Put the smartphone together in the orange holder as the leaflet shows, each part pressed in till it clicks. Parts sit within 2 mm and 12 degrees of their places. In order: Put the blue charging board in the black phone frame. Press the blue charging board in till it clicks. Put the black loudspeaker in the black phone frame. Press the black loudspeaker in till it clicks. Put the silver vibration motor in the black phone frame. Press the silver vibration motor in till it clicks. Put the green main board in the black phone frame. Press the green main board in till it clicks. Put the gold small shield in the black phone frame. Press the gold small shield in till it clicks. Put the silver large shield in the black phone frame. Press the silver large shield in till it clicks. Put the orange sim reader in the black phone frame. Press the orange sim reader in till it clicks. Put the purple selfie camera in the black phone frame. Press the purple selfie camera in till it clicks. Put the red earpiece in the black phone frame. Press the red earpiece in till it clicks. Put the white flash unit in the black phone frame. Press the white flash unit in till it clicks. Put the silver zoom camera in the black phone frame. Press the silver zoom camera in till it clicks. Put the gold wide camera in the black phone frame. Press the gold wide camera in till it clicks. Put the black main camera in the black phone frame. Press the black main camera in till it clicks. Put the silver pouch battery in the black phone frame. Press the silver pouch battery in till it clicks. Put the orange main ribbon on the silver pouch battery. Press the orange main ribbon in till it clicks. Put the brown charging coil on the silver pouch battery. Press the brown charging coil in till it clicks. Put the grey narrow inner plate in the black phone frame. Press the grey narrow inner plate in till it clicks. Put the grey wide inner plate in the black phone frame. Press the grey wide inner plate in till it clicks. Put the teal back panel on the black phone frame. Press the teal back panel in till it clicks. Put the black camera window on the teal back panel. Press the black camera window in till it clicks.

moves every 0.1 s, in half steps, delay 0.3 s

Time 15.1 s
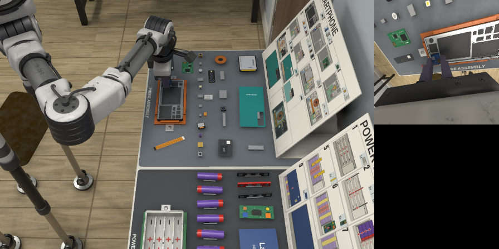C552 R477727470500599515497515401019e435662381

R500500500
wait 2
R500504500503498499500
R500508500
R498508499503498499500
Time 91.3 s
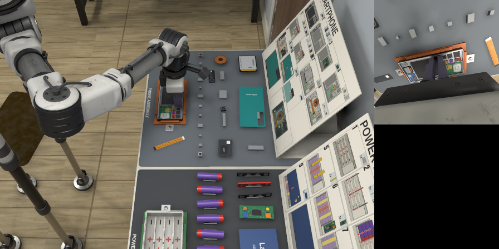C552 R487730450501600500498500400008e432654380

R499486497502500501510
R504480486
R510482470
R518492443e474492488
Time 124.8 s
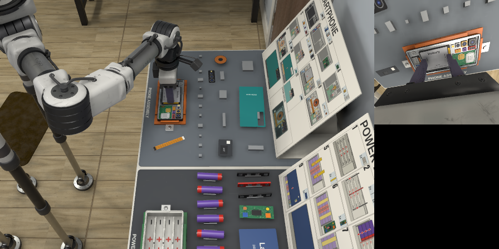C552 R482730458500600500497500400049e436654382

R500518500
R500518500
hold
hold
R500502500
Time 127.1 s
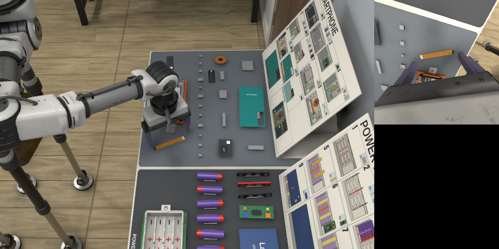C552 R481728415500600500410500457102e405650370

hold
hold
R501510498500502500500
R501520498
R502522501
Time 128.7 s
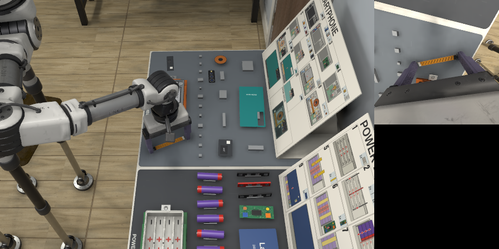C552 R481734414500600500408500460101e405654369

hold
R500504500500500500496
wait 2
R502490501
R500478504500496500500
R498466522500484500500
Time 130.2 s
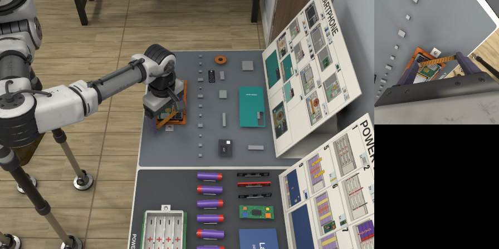C552 R479727434500600500440500420093e415650373

R491500573502446501500e553500525
R491500566502452501500e549502524
R493502555500460500500e542502523
R496506536501474498500
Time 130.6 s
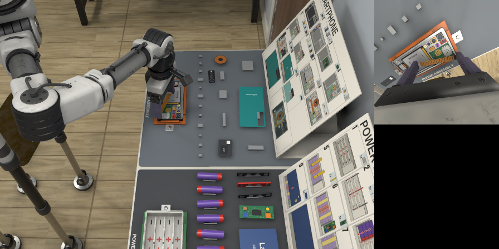C552 R477727448500600500471500404093e423651376

R499512521500486500500
hold
hold
hold
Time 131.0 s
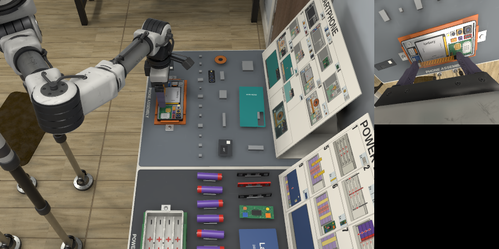C552 R476728458500600500497500400093e433652381

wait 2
R500506500
R500510500
R500510500501498498500
R500508500
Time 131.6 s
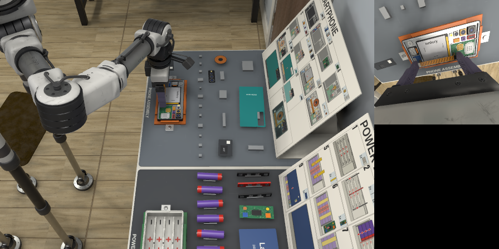C552 R476729459500600500497500400093e433652381

R498504499500500500500
R500502500499500502510
R500500500500500500503
hold
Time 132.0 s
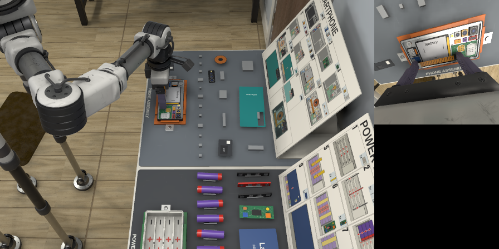C552 R476731459501600500498500400093e433653381

hold
hold
hold
hold
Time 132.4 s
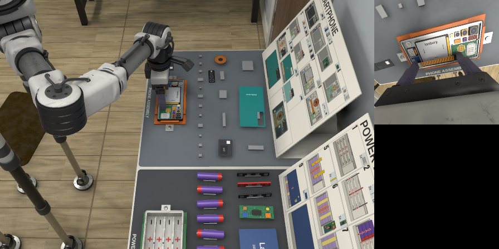C552 R476731459500600500498500400096e433653381

hold
R502496501
R503490499500500500474
hold
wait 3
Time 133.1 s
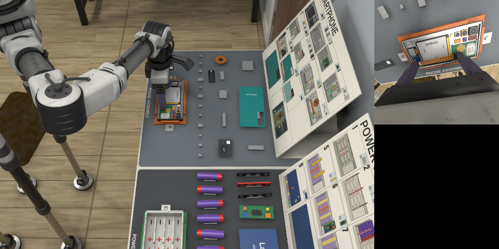C552 R476730459501600500498500400096e433653381

hold
hold
R500504500
R500508500
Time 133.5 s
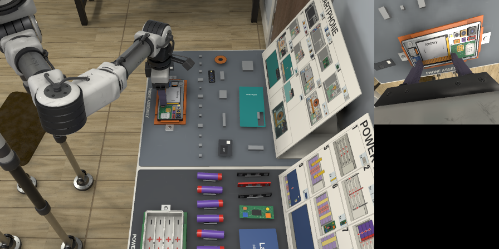C552 R476729458500600500498500400070e433653381

R500510500
R500512500
R500516500
R500520500
hold
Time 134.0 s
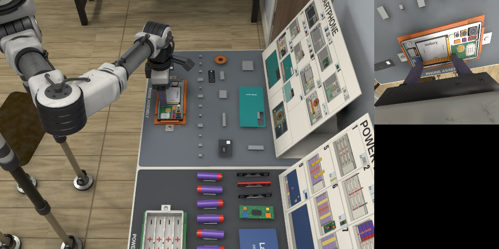C552 R476730458501600500498500400070e433653381

hold
R500502500
R501488503499500502480
R511480509500500500500
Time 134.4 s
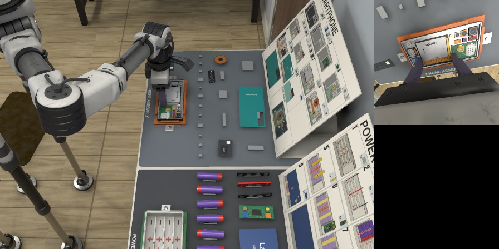C552 R476731458501600500498500400070e433654381

R523480520
R544490538e548496533
R566498557e571500553
R579500570e581506566
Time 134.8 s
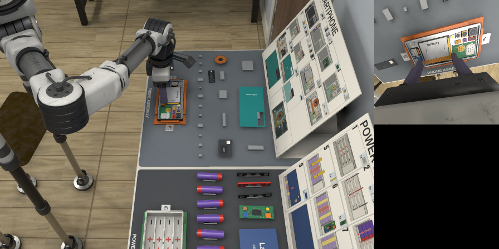C552 R478728460500600500498500400069e434653381

R584500573e580508575
R587500575e575510579
R589500576e568510582
R588500578
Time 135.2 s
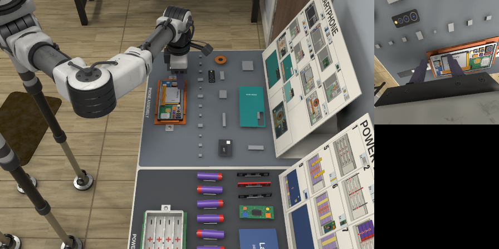C552 R491727472500600500498500400050e447653391

R585502574
R576502566
R564502556
R541510536
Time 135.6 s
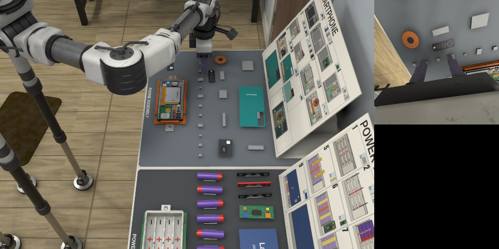C552 R510727488500600500498500400050e462655409

R521518516e511508524
R508514503e503500507
hold
hold
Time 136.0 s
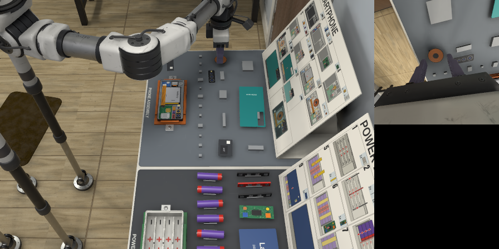C552 R521729498500600500498500400050e470659424

hold
hold
R500506500
R500510500
R500512500
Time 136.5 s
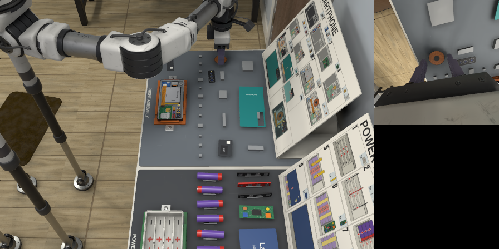C552 R521730499500600500498500400050e470659425

R500510500
R500508500
R500506500
hold
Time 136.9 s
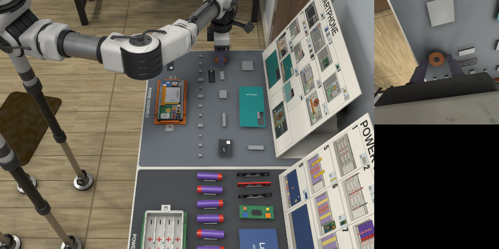C552 R521732499500600500498500400050e470660425

hold
R500500500500502500487
hold
hold
hold
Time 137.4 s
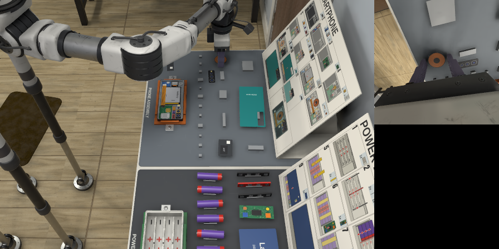C552 R521733499500600500498500400050e470661425

hold
hold
hold
hold
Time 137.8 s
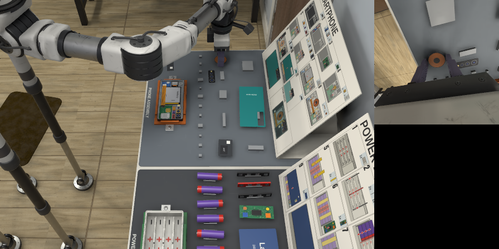C552 R521733499500600500497500400041e470661425

R500492500
R498484499
R496476495
R489474488
R469480471
R450490449e471482441
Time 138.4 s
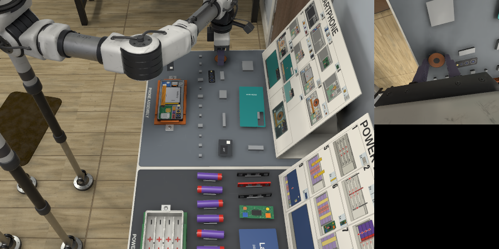C552 R521730498500600500497500400041e470659424

R435498432e457480422
R426500423
R422500421
R423500420
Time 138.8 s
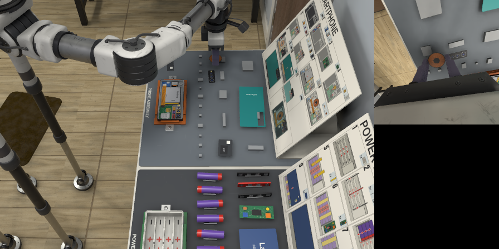C552 R515727492501600500497500400041e466657417

R423500420e429490421
R424500422e425484428
R433500431
R444502443
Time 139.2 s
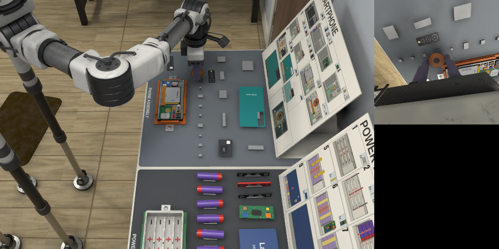C552 R500727476501600500497501400041e454655398

R463506462
R480512480
hold
R498504499
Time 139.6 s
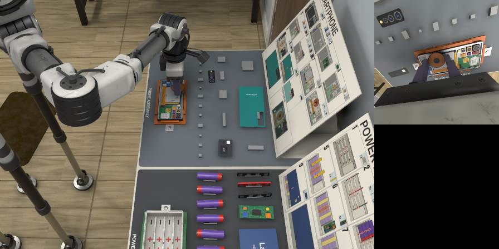C552 R486727461501600500497500400041e439652385

R500500500
hold
hold
R500504500
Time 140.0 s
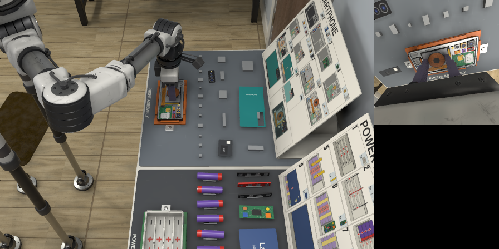C552 R483729458500600500497500400041e436653383

R500508500
R500508500
R500506500
R500504500
R500502500500500500510
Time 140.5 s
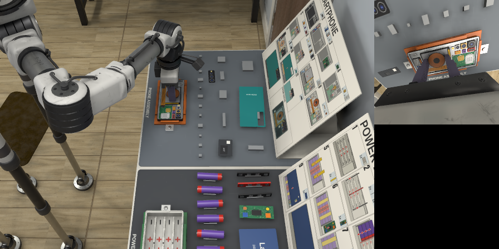C552 R483730458500600500497500400041e436654383

R500502500500500500503
hold
R500500500
hold
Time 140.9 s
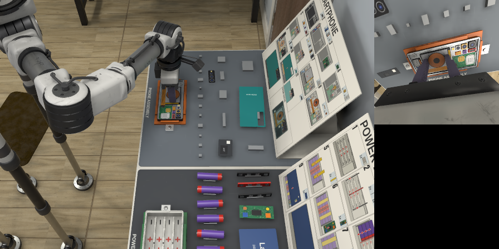C552 R483730458500600500497500400041e436654383

hold
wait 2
R500496500
R500492500500500500475
R500492500
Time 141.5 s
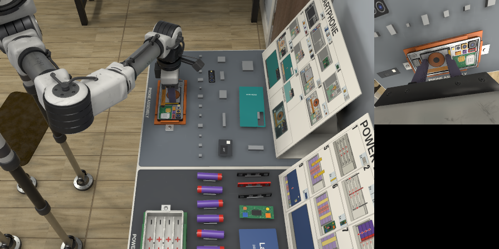C552 R483730458500600500497500400044e436654383

hold
hold
hold
hold
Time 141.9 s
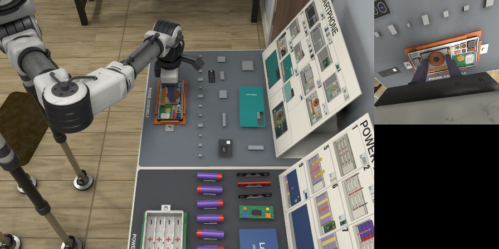C552 R483729458500600500497500400044e436654383

hold
R500504500
R500508500
R500512500
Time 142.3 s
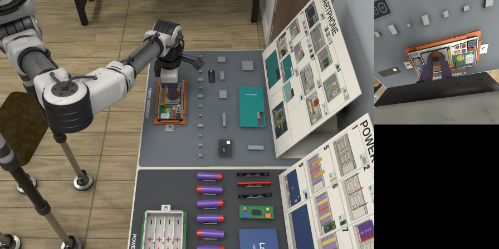C552 R483729458500600500497500400019e436654383

R500512500
R500516500
R500518500
hold
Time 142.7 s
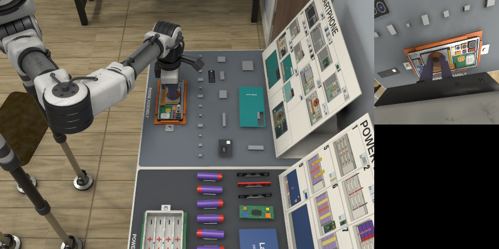C552 R483730458501600500497500400019e436654383

R500518500
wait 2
R500504500e500496500
R501490503499498502512e502488501
R499482509499490502500e503486502
R497480515500480500500e509490508
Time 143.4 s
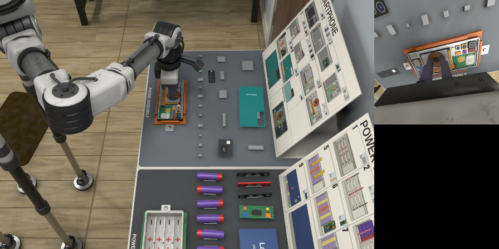C552 R483730458501600500497500400019e436655383

R497488531500462500500e521494516
R497496546500446500500e533500523
R495500556500434500500e540504530
R495500559500428500500e542504534
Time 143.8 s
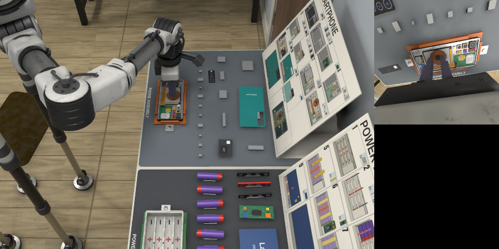C552 R483728460500600500504500400024e437653384

R494500561502424501500e543508537
R496500562502424501500e544506543
R495500563500426500500
R493500562500426500500
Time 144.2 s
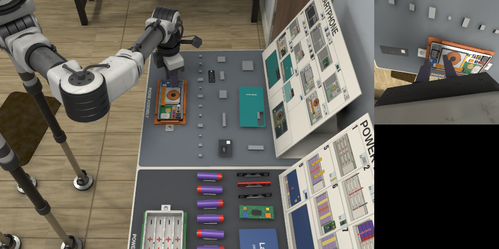C552 R482727471500600500548500412031e445653390

R494500561500424500500
R495500559500426500500e538504548
R496502554500434500500e532500542
R497504546500446500500e527504539
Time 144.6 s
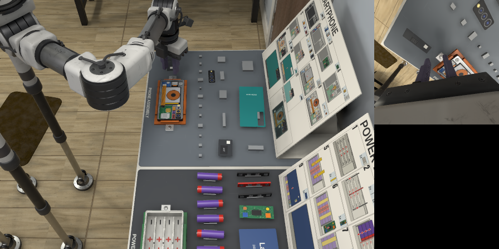C552 R481727484500600500587500451031e454655399

R498510529500466500500e519510526
R497516515500482500500e510510514
R500514504e502506501
Re500502500
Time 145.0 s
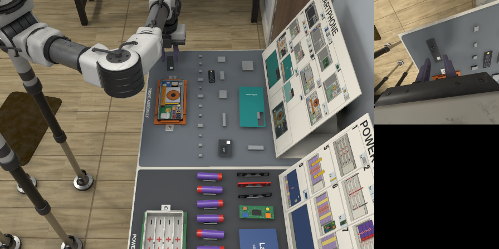C552 R480728496500600500600500500031e462656409

R500500500
hold
hold
hold
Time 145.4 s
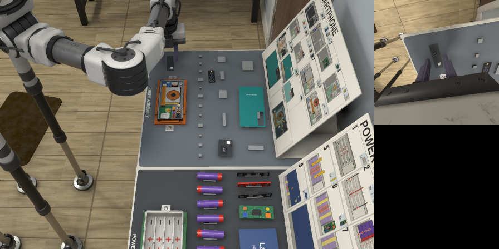C552 R479730497500600500600500505031e462657410

R500510500
R498518499
R498520499
R500516500
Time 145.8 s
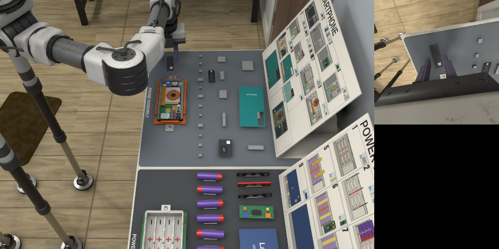C552 R479730497500600500600500505031e463657410

R500510500
R500506500
hold
R500506500
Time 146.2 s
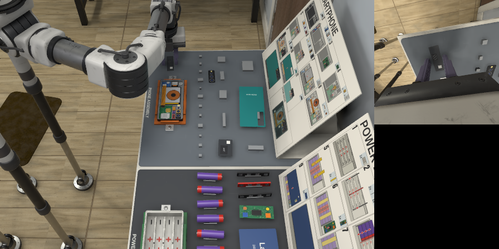C552 R479734497500600500600500505031e463659410

hold
hold
R500506500500500500490
hold
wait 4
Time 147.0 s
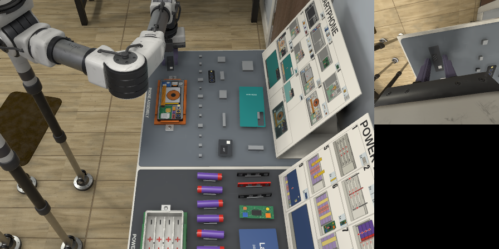C552 R479734497500600500600500505022e463659410

R499492497500502500500
R499478494500508500500
R503468485500526500500e490480486
R503468473500546500500e482476476
R504478464500564500500e478482471
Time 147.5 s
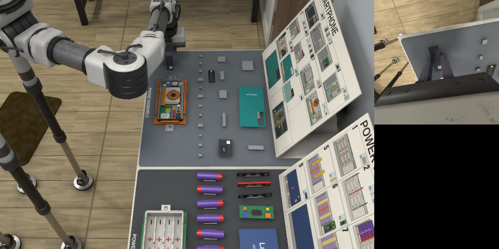C552 R479733497500600500600500504022e463659410

R505490458500574500500e473490464
R505496456500578500500e472490465
R502500456500578500500
R504500457500578500500
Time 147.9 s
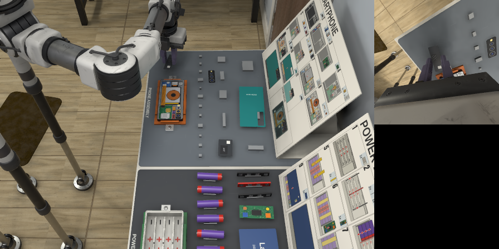C552 R480727490500600500592500461022e458655403

R505500456500580500500
R505502456500580500500e470494469
R504500457500576500500e471486474
R503500462500568500500
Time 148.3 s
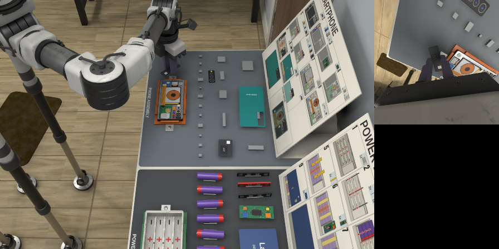C552 R481727482500600500561500421022e453654398

R503502469500558500500
R502504478500540500500
R501508487499522502500
hold
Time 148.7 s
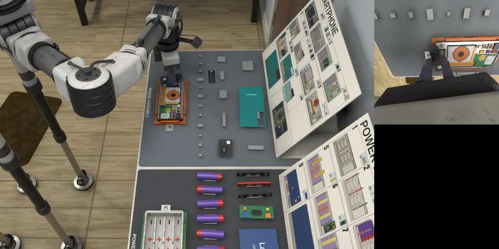C552 R482727473500600501513500401022e447653391

R501502498500502500500
R500500500
hold
hold
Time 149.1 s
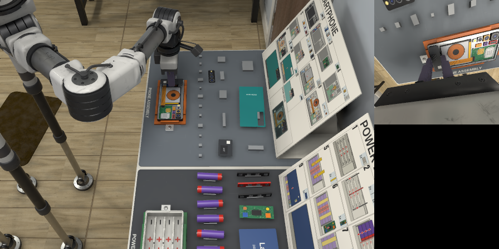C552 R482728471500600500498500400022e445654390

hold
R500504500510500499500
R500508500517500499500
R500508500513500499500
R500506500
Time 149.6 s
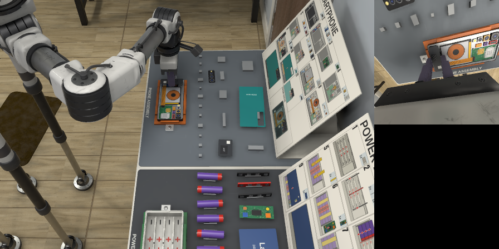C552 R482728471500600501498501400022e445654389

hold
R500502500500502500503
R500502500
hold
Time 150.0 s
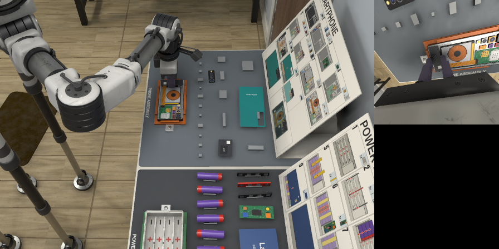C552 R482730471501600508498508400022e441657386

hold
hold
hold
hold
